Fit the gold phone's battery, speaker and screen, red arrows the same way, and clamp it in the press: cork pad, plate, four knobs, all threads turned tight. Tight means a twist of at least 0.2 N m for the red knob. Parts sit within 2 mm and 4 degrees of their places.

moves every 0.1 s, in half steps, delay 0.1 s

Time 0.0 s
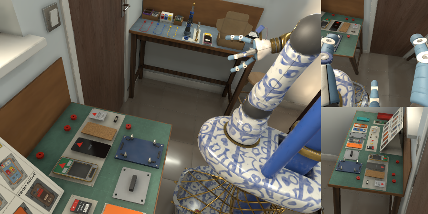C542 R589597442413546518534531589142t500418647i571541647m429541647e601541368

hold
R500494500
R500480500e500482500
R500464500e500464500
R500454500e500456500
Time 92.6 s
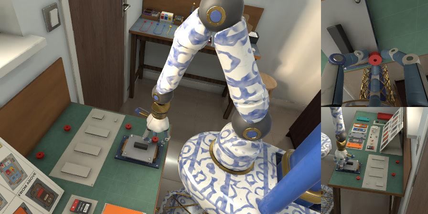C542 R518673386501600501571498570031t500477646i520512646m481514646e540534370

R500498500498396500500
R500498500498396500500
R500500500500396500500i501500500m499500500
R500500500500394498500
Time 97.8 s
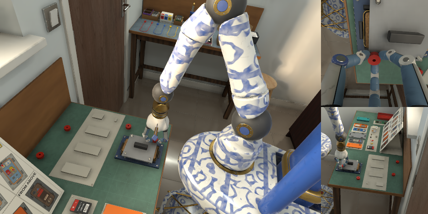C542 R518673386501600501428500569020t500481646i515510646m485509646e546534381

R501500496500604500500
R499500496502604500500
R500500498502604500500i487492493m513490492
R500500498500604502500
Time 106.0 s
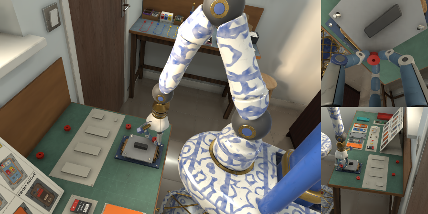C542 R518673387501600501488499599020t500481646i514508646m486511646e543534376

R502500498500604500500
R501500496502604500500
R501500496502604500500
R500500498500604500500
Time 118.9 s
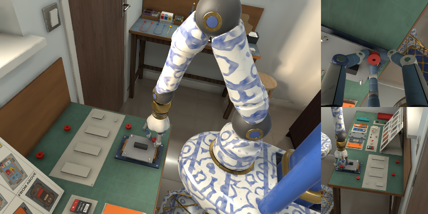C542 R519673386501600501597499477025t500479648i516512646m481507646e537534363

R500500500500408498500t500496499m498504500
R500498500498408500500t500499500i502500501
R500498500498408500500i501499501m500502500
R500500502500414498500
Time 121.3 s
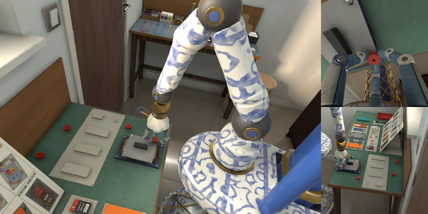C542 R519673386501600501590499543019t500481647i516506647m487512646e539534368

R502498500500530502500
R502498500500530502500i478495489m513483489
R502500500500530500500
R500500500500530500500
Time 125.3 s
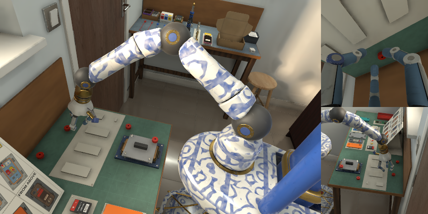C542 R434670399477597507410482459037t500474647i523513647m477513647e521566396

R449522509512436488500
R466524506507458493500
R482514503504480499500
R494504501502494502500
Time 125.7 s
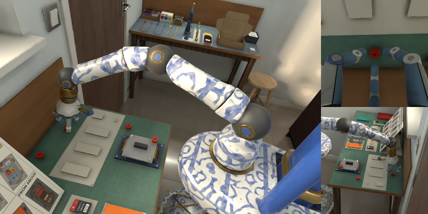C542 R424675400483598505435493425037t500474647i523513647m477513647e512586394

R500498500
hold
R500500500
R494508501
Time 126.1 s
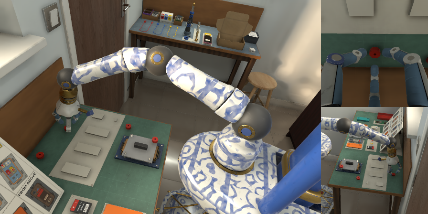C542 R424674400482598506435493424037t500474647i523513647m477513647e512585394

R490518502
R492522501
R498518500
R500514500
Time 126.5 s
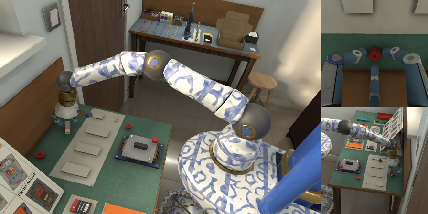C542 R423678401482598506435493424037t500474647i523513647m477513647e510589393

R500512500
hold
hold
hold
Rt500505500i496498500m504497500
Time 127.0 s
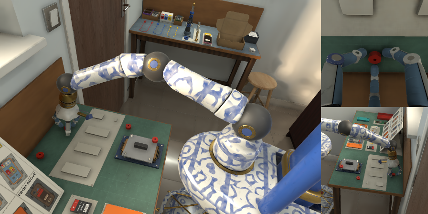C542 R423680401482598506435493424037t500474647i523513647m477513647e510590393

hold
Rt500505500i496498500m504497500
Rt500505500i496498500m505498500
Rt500505500i496498500m505498500
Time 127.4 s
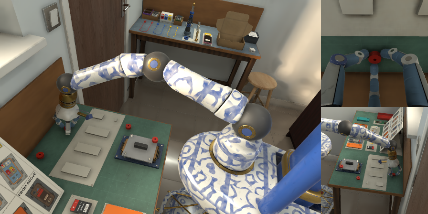C542 R423680401482598506435493424027t500479647i519511647m481511647e510590393

Rt500505500i496498500m505498500
Rt500501499i498499499m502499499
Rt500504498i494497497m506496497
Rt500507496i490494494m510494494
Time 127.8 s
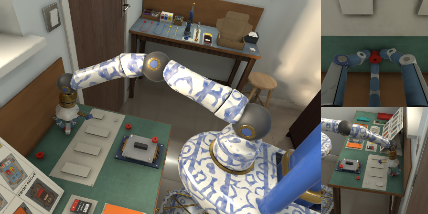C542 R423680401482598506435493424023t500481647i518510647m483510647e510590393

Rt500509496i489494494m511493494
R500498500
R502494500
R502488500
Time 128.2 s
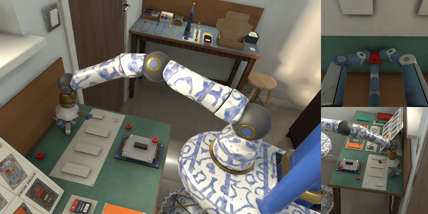C542 R423680400482598506435493424021t500482646i517509646m484509646e510590393

R504484499
R504486499
hold
R500496500
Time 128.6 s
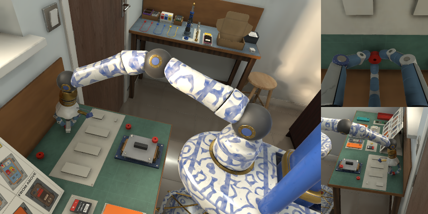C542 R424677400482598506435493424021t500482646i517509646m484509646e511588394

hold
hold
R504492499500498500500
R508482497502492502500
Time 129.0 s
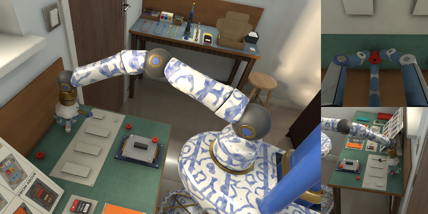C542 R424676400482598506435493424021t500482646i517509646m484509646e511587394

R521474490505480505500
R536470484507466507500
R554468474514446510500e552424532
R567470466518430513500e564416530
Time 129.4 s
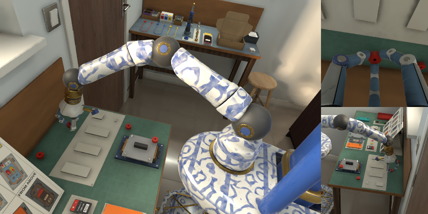C542 R431670397475597507458496409021t500482646i517509646m484509646e519573399

R582472459525418516500e570408516
R592478456531410517500e569408498
R597482451535406512500e560416486
R599486450533406504500
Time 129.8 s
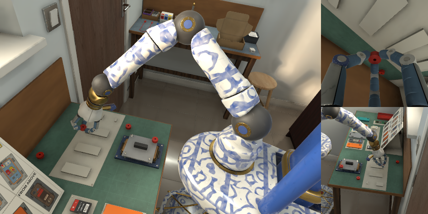C542 R449665388459591507522517404021t500482646i517509646m484509646e533553398

R597490453532406495500
R596492455528406485500
R586494457520410476500t500509496m509493495
R576496460513414467500
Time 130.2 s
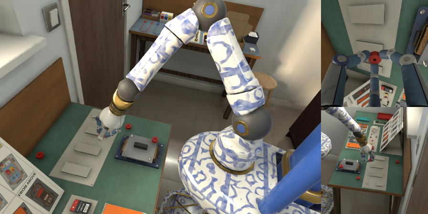C542 R470663378466594499579528445021t500482646i517509646m484509646e544546400

R571498463505416461500
R569498464497420458500
R555502468491434461500
R541506477491450469500
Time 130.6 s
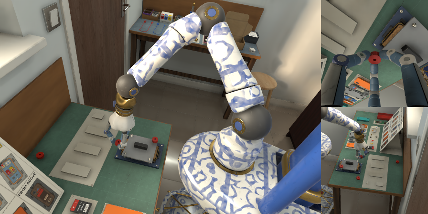C542 R485663370497599489600503499021t500482646i516509646m484509646e546556412

R524506486493470481500
hold
hold
R500500498500500498500
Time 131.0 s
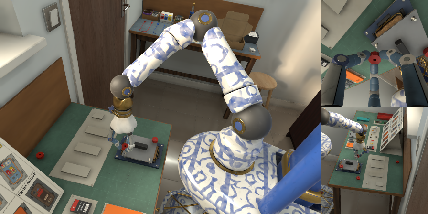C542 R489664368507599486599494512021t500482646i516509646m484509646e544560414

hold
R500500500
R503508504
R503518508504502499500
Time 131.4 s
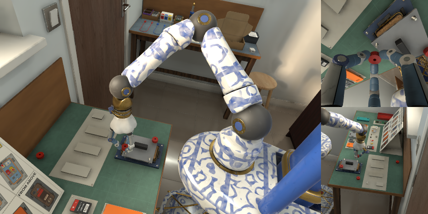C542 R489664368508599486599494512021t500482646i516509646m484509646e543561414

R503522506i491494496m510495496
R500524500
R500522500
R500516500
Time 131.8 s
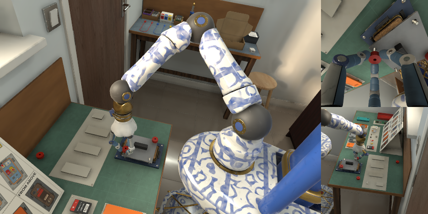C542 R489670369508599487599493512021t500482646i517509646m485510646e541563414

R500512500
R500510500
R500506500i489495495m509493495
R500504502
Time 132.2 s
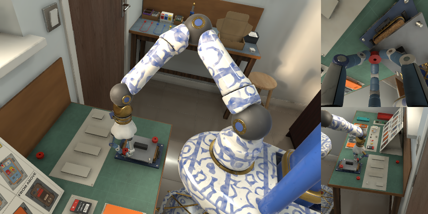C542 R489672369508599487599493512021t500482646i517509646m484510646e540564414

R500502502
hold
hold
R502500500507502505500t500510496i489493495m512492494e499490492
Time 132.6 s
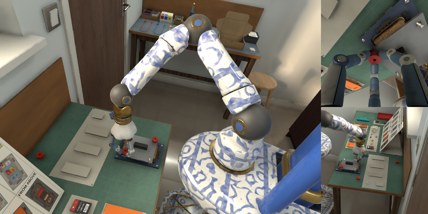C542 R489672369508599488599493512020t500482646i516509646m484509646e540564414

R504500497514506508500t500512495i487493494m513491493
R504500497517514507500t500512494m514491492
R504500497517528507500i487493493
R502500500511560504500m512492493
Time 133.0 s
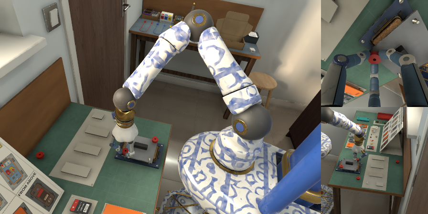C542 R489672369502600497600498503020t500482646i516509646m485509646e539560410

R502500500504588499500
R502500502502602498500e493480471
R500500502502606498500
R502500500502606498500
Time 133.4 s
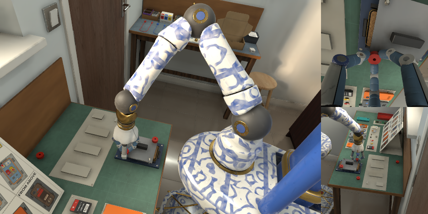C542 R489672369501600500575500434020t500482646i516508646m485508645e537552401

R502502500500606498500
R502500500500606500500
R502500500502606498500
R502502500502606498500
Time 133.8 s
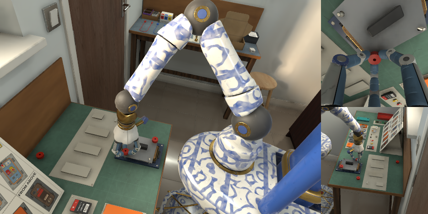C542 R489672369500600500505500400020t500482646i516508646m485508645e535547392

R502502500500606498500e493486469
R502500500500604498500
R500500498500604498500
R500502498502606500500
